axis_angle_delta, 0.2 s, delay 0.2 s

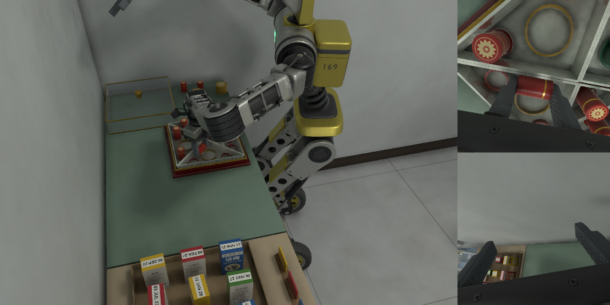R 570 139 1270, 51 70 -50, 52 -71 -47, 110. L 351 203 801, 0 0 -100, -48 -87 0, 43. Base. Camera 175 1198 1720, 6 -73 -68, -100 -7 0

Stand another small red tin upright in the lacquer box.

left position: 0.0 0.2 2.5; rotation: -0.02 -0.01 1.00 1.5; gripper: 3.3
base: 0.0 0.0 0.0
